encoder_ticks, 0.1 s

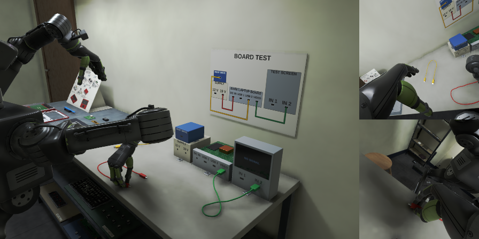R joints 115 61 -125 120 -55 95 62, 267 -289 15, -3 -10 -100, -99 16 1, 5, tips 14 36 124, 25 55 125, 8 58 125, -10 40 61, -20 38 55. L joints 137 5 -78 88 99 -104 84, 355 -68 358, 0 0 -100, -100 0 0, 96, tips 15 12 123, 21 -106 124, 4 -106 125, -13 -107 122, -28 -104 102. Torso joints 326. Base. Camera -315 -890 521, 81 50 -31, 53 -85 0
3352,2738,623,3410,1420,3129,2757,5,14,36,124,25,55,125,8,58,125,-10,40,61,-20,38,55,3603,2110,1166,3046,3179,869,3009,96,15,12,123,21,-106,124,4,-106,125,-13,-107,122,-28,-104,102,326,0,0,2048

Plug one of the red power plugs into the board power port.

3374,2741,638,3404,1440,3164,2751,0,22,80,98,19,32,114,4,36,113,-10,40,61,-20,38,55,3603,2110,1166,3046,3179,869,3009,96,15,12,123,21,-106,124,4,-106,125,-13,-107,122,-28,-104,102,326,0,0,2048
